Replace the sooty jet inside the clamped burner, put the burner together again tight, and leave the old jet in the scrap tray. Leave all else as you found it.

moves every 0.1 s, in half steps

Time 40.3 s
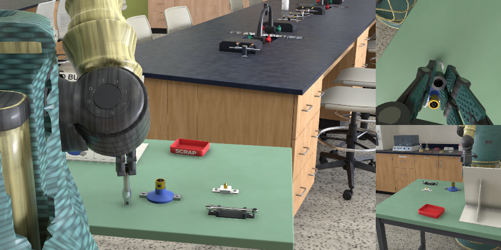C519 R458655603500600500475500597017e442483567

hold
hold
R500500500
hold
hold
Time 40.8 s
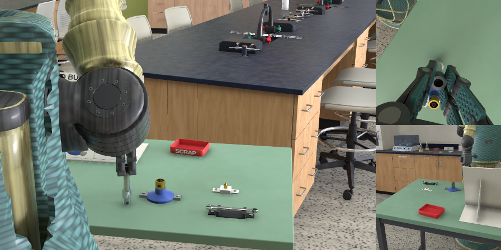C519 R458655604500600500475500597017e442483567

hold
hold
hold
hold
hold
R500500500500500500526
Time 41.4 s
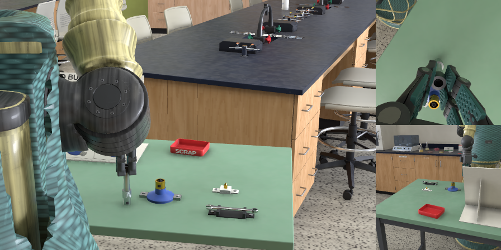C519 R458655604500600500475500597017e442483567

hold
hold
hold
hold
hold
R502468501
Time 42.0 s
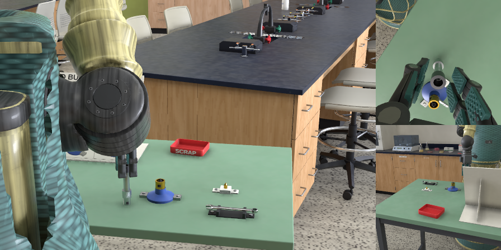C519 R458655604500600500475500597044e442483567

R509440505500502500500
R544444519501506498500
R582468533500510500500
R598508546499512502500
R592542543500512500500
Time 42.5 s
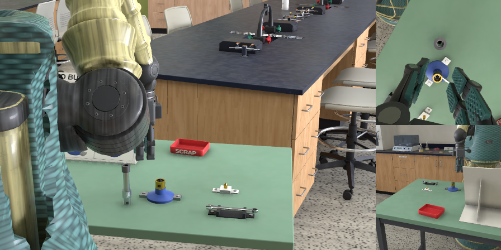C519 R473646610499600500482500598044e447479564

R557566525501510498500
R520572508501508498500
R502560501501506498500
R498542499
R500526500
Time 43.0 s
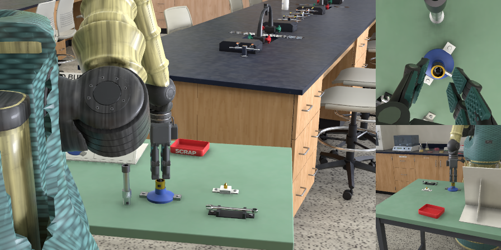C519 R481662614500600500489500599044e457491577

R500516500
R498508499
hold
hold
hold
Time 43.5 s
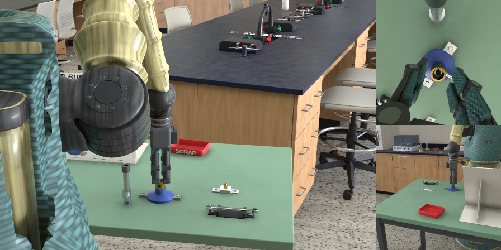C519 R481664614500600500489500599044e458493579

R498514499
R496526498
R498524499
R500516500
hold
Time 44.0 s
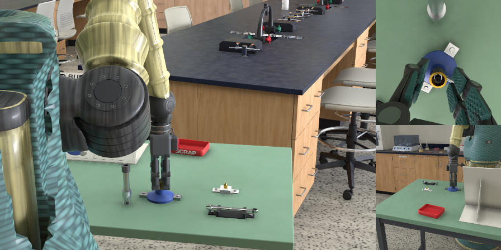C519 R481669613500600500489500599044e460496582

hold
hold
R498500499500500500476
hold
hold
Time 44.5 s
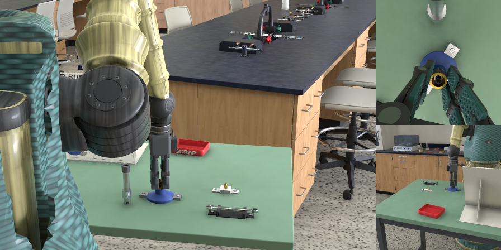C519 R481669613500600500489500599024e461496582

hold
hold
hold
R500500500500500500495
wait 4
R498482499
R502464496
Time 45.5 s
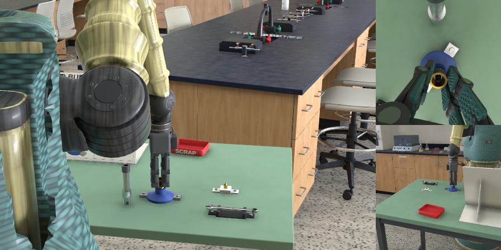C519 R481667613500600500488500599024e460495581

R514456482500502500500
R531460466500506500500
R552492448500510500500
R563526436500514500500
R559546438500514500500
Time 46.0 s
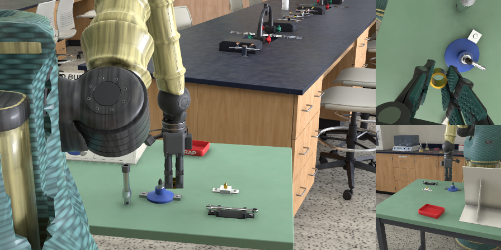C519 R493665601500600500497499600024e472489576

R546552450498512499500
R526546471
R508536488
R499528497
R498520499
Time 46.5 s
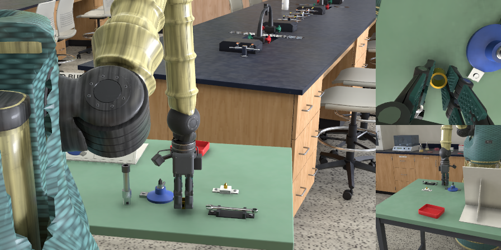C519 R498676595500600499501500600024e488498581

R500512500
R499506502
hold
hold
R500500500
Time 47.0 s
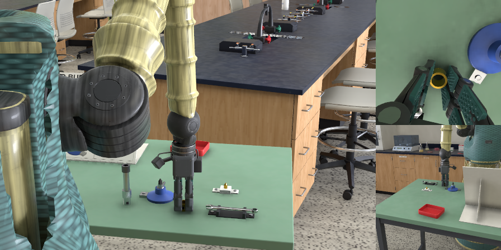C519 R498677595500600500501500600024e489500582

hold
R500500500500502500516
hold
hold
hold
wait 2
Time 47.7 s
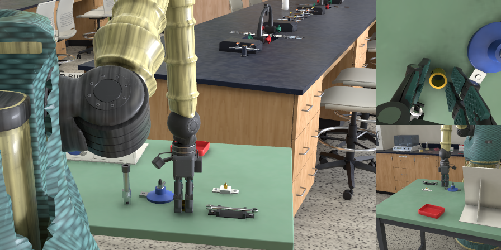C519 R498678595500600500502500600040e489500582

R501472498500500500490
R509446496
R541442490502504501500
R574454482500510500500
R596472480500512500500
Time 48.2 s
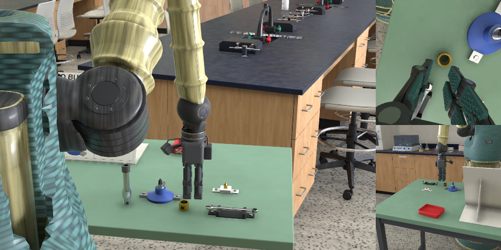C519 R504667594500600500504500600030e490490574

R600484482500512500500
R583494482498510499500
R562502485498508499500
R539510491
R525514495501502498500
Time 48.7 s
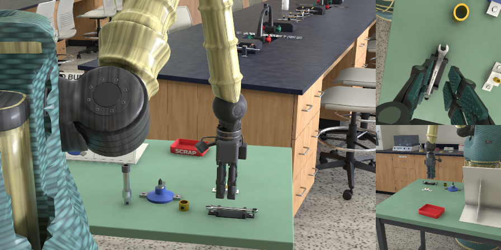C519 R527665589499600500514500599030e504490570

R513514497501502498500
R503512499
hold
hold
hold
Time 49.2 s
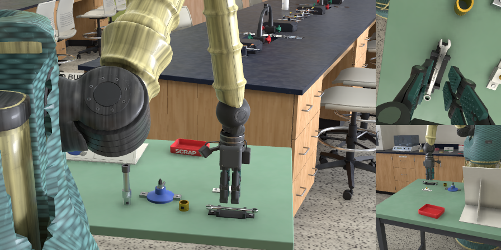C519 R529668588500600500515500599030e507492571

hold
R502516496
R504530493500502500500
R503530495
R501524498
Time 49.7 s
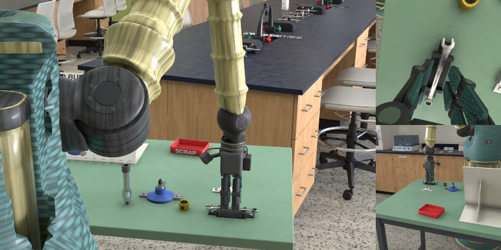C519 R530673587500600500515500599030e511496572

R500516500
R498508499
R498504499
hold
hold
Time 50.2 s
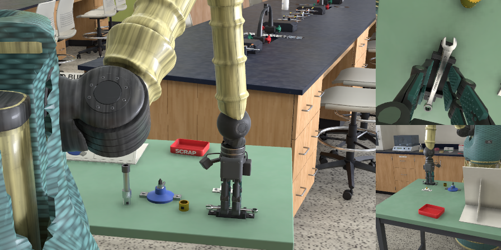C519 R530676587500600500515500599030e513499573

R498498499500500500470
R498498499
hold
R500500500
hold
hold
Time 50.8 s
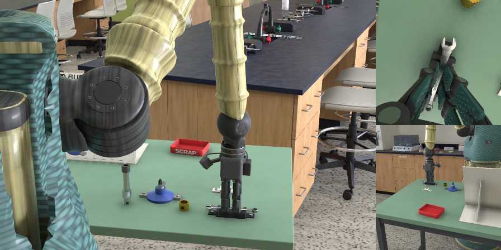C519 R530675587500600500516500599011e513499573

R496474500500502500500
R488450501500508500500
R463450506500528500500
R436466510498548499500
R421484518498556499500
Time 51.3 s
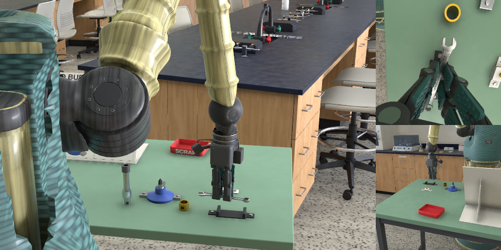C519 R522666589500600500536500593011e499491573

R416498522500558500500
R416504522499558502500
R417506520499554502500
R428504521500542500500e427508514
R443504522502530501500e444506507
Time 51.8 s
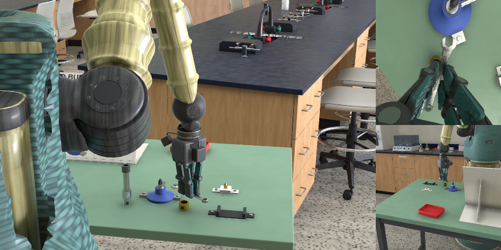C519 R500667595501600499577500564011e472492579

R463504519502516501500e455508508
R477502515
R485500512
R489500508
hold
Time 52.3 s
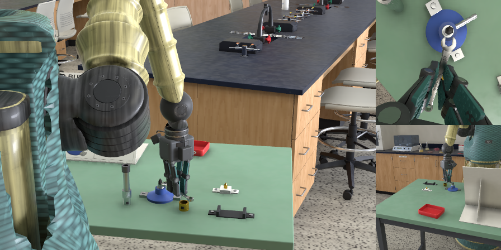C519 R493668599500600500581500558011e463494580

R499500502
hold
hold
hold
R497498501
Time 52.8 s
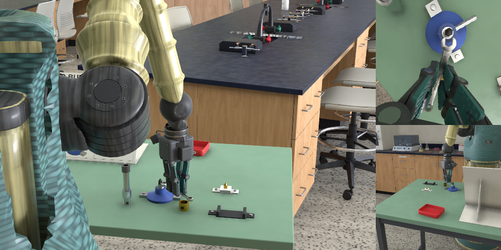C519 R493668599500600500581500558011e463494580

R495498502
R493498501
R494500503
R495500504
R495500504499500502500
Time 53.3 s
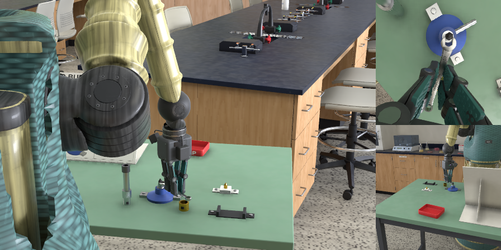C519 R492668600500600500581500558011e461494580

R495500504
R494498503
R494498503
R494500503
hold
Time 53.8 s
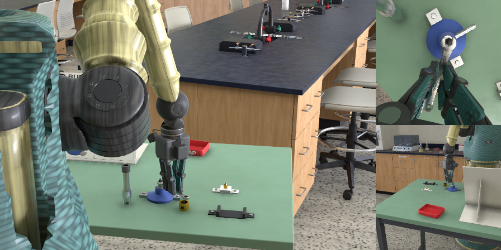C519 R490668601500600500581500558011e458495581

R497500501
hold
hold
R502498501500494500500
R504498505500486500500
R508500506500478500500
